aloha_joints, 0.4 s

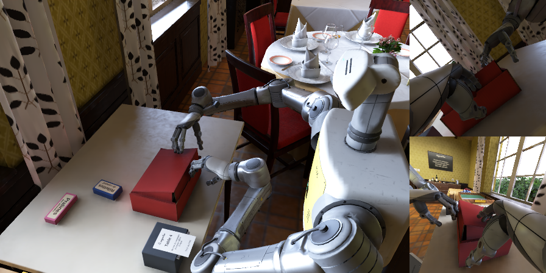R joints 29 69 -42 74 -34 70 114, 552 -348 119, -26 55 -79, 56 75 34, 98, tips 9 -7 134, 25 109 136, 5 106 135, -12 108 131. L joints 47 -3 -87 100 -26 -99 87, 475 -227 95, 53 -11 -84, -82 17 -54, 48, tips 13 -19 134, 25 -82 136, 6 -85 136, -11 -83 132. Torso joints 714. Camera 241 650 953, 20 -78 -60, -97 -24 -1
[0.822, -0.050, -1.514, 1.741, -0.450, -1.724, 1.518, 0.47, 0.013, -0.019, 0.134, 0.025, -0.082, 0.136, 0.006, -0.085, 0.136, -0.011, -0.083, 0.132, 0.500, 1.197, -0.738, 1.290, -0.602, 1.216, 1.985, 0.94, 0.009, -0.007, 0.134, 0.025, 0.109, 0.136, 0.005, 0.106, 0.135, -0.012, 0.108, 0.131, 0.714]

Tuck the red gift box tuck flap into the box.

[0.761, 0.097, -1.570, 1.993, -0.519, -1.873, 1.497, 0.25, 0.015, -0.028, 0.135, 0.025, -0.071, 0.136, 0.006, -0.071, 0.136, -0.011, -0.071, 0.132, 0.519, 1.229, -0.755, 1.340, -0.720, 1.153, 1.928, 0.92, 0.010, -0.007, 0.134, 0.025, 0.109, 0.136, 0.006, 0.101, 0.136, -0.012, 0.109, 0.131, 0.715]
